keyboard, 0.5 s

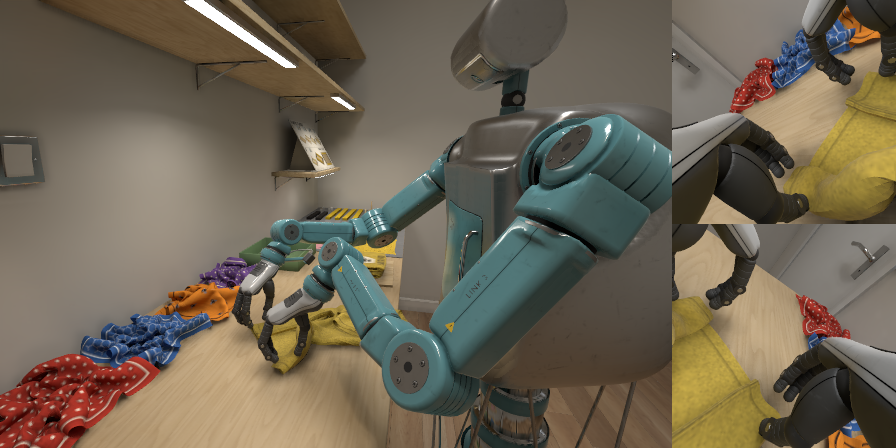R -185 401 732, -2 100 -2, -67 -2 -74, 31, tips 15 24 125, 21 70 126, 4 70 125. L -96 401 601, -2 100 0, 96 2 28, 31, tips 15 -24 124, 21 -70 126, 4 -70 126. Base. Camera 1220, 0 22 98, 100 -1 0

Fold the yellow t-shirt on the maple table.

R> f7 i1 L> a11 f8 s3 q9
